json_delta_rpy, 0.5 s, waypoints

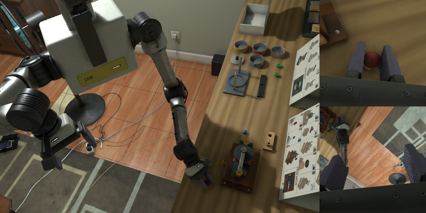R 521 -168 587, 18 19 -96, 4 -98 -18, 94. L 562 206 35, 80 17 -57, 21 -98 0, 27. Camera 981 -41 1202, -60 17 -78, 42 90 -14

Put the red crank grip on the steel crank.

{"right": {"position": {"x": 0.1, "y": 0.2, "z": 0.1}}, "left": {"position": {"x": 41.5, "y": 50.8, "z": 178.7}, "rotation": {"roll": 1.8, "pitch": 1.6, "yaw": 0.4}, "grip": 0.01}}
